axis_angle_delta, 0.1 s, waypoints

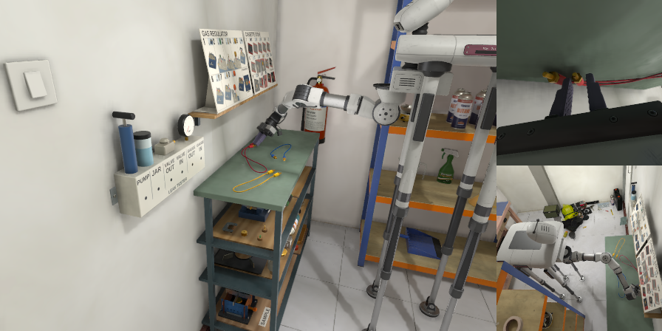R 886 -139 827, 39 59 -71, -83 55 1, 22. Base. Camera 232 1455 1392, 37 -85 -38, -91 -41 1

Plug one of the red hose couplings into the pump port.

position: 0.0 0.1 -1.2; rotation: 0.01 -0.06 1.00 0.8
